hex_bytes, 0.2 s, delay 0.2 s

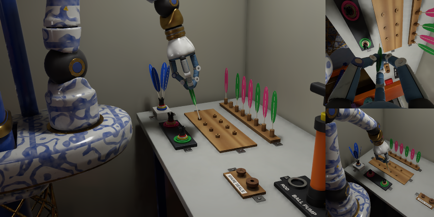R 69 289 985, 24 97 -10, 84 -26 -48, 1, tips 0 -8 147, 7 4 147, -7 5 146. Base. Camera 475, -2 35 94, 100 6 0

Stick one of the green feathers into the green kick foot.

800800800800800800FFF800800800800800800800800800800800800
